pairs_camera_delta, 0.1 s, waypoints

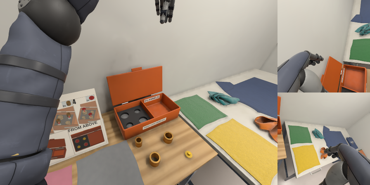R 458 -27 69, 0 82 57, 37 -53 76, 96, tips 15 -12 123, 21 106 124, 4 106 125, -13 107 122, -28 104 102. L 97 -261 385, 0 82 57, -37 53 -76, 96, tips 15 12 123, 21 -106 124, 4 -106 125, -13 -107 122, -28 -104 102. Base. Head 22 35. Camera 1406, 0 -82 -57

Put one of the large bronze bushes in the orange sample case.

R: position x=+0 y=-1 z=+1 | L: position x=+0 y=+0 z=+1 | base forward=+0 left=+0 turn_left=+6.9 | head pan=-0.1 tilt=-0.1
